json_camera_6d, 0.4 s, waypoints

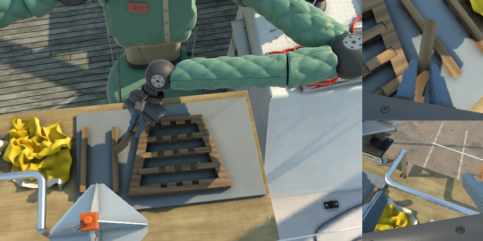R -510 12 942, 29 94 18, -79 34 -51, 110. L -142 32 1224, -41 76 51, -76 -59 26, 17. Camera 1212, 1 -42 -91
{"right": {"position": [-0.510, 0.012, 0.942], "rotation": [0.538, -0.004, -0.843, -0.792, 0.342, -0.506], "gripper": 0.110}, "left": {"position": [-0.142, 0.032, 1.224], "rotation": [-0.499, 0.280, -0.820, -0.763, -0.590, 0.263], "gripper": 0.017}}

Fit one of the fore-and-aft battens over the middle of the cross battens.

{"right": {"position": [-0.509, 0.013, 0.942], "rotation": [0.539, -0.004, -0.842, -0.791, 0.341, -0.508], "gripper": 0.110}, "left": {"position": [-0.065, 0.074, 1.210], "rotation": [-0.168, 0.432, -0.886, -0.975, -0.203, 0.086], "gripper": 0.000}}
